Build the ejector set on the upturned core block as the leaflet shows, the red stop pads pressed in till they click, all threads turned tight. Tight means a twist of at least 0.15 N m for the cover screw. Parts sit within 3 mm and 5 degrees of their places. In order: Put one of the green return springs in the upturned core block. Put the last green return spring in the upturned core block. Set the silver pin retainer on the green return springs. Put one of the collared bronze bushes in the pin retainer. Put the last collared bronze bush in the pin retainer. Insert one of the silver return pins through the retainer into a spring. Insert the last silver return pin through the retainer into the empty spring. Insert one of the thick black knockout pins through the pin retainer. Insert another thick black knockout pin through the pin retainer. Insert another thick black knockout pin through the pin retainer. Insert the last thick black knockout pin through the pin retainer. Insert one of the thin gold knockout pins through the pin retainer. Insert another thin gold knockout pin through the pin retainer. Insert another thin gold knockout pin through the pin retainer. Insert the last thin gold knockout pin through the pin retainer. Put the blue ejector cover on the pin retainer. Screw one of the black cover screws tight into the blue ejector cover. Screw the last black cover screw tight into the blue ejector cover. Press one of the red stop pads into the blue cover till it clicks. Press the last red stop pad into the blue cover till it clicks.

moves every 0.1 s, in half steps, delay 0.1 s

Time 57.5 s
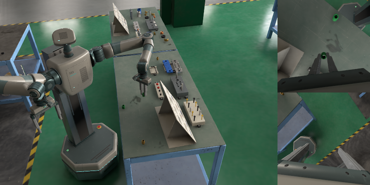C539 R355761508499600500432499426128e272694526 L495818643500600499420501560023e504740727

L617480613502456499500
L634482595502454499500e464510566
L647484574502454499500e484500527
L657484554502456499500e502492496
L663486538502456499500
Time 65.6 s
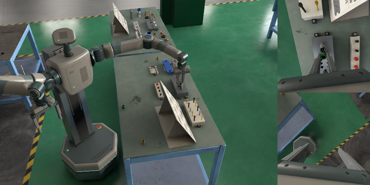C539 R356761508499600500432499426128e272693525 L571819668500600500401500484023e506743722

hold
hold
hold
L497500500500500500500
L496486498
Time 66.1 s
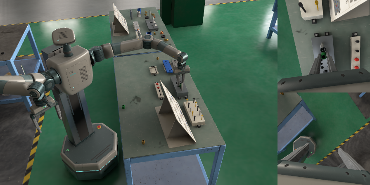C539 R355761508499600500432499426128e272693525 L571819668500600500401500484023e506743722

L497480487499500498500
L499478474
L501480470
L501488470
hold
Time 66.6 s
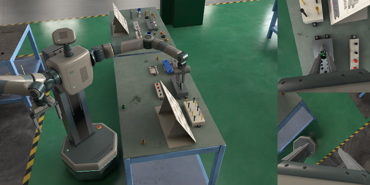C539 R356761508499600500432499426128e272693526 L571817664501600499401501484023e506742721

hold
hold
hold
L497496500
hold
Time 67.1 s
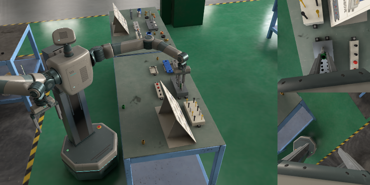C539 R356761508499600500432499426128e272693525 L572817663501600499401501484023e507742719

hold
hold
L500498500
hold
hold
hold
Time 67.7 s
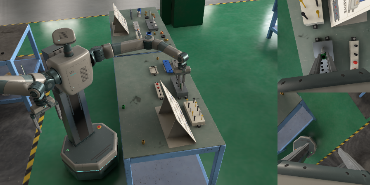C539 R356761508499600500432499426128e272693525 L572817662501600499401501484023e507742719

L498506501
L497512503
L497518503
L497520503e502500493
L498518501e504500489
L498514501e502502493
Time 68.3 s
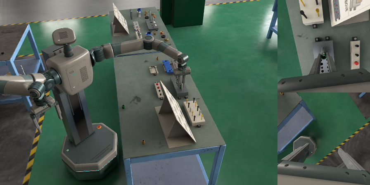C539 R356761508499600500432499426128e272693525 L572819662501600499401501484023e507743719

hold
hold
hold
L497500500
hold
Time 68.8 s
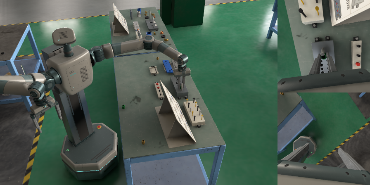C539 R356761508499600500432499426128e272693525 L572821662501600499401501484023e507743718

hold
L497500500500500500523
hold
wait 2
L497486503
L496464501
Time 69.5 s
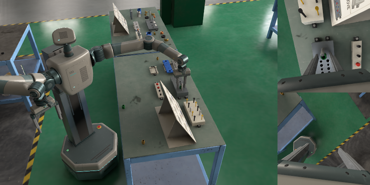C539 R356761508499600500432499426128e272693525 L572822662501600499401501484046e507743718

L479440494
L454418484
L418414473
L386422464
L360440455501502502500
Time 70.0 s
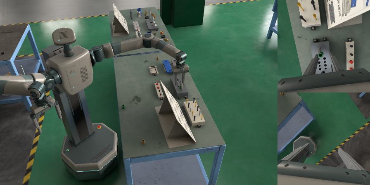C539 R356761508499600500432499426128e272693525 L566811660501600499401501484046e506739722

L345458450e487482530
L339474447e490484519
L336486447e494486511
L335494445500502503500e500490494
L334502446e504490486
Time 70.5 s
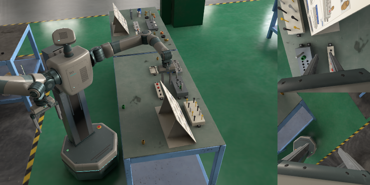C539 R356761508499600500432499426128e272694526 L538802650502600500401502485046e503735729

L335508445
L335514445
L335520445
L335524445e519486428
L335528445500502503500
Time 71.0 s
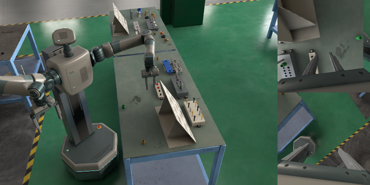C539 R356761508499600500432499426128e272693526 L505804639502600500401502485046e505734724

L336532447
L338538448
L342542450e519496369
L354546452e513502363
L371550459500502503500e509512367
